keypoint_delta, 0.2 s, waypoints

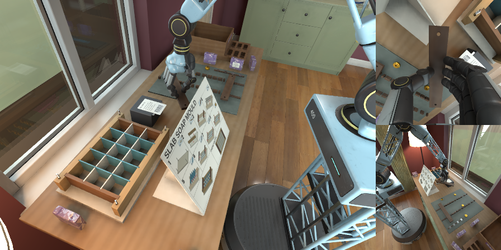R -6 556 757, -2 100 -1, -95 -2 -30, 18, tips 0 -22 176, 30 19 178, 0 19 178, -30 19 178. Base. Camera 726, 4 72 70, 100 -6 0

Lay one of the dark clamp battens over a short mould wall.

R458494462486500497515500502t500528486i500484494m500485494r500484494 B500500500
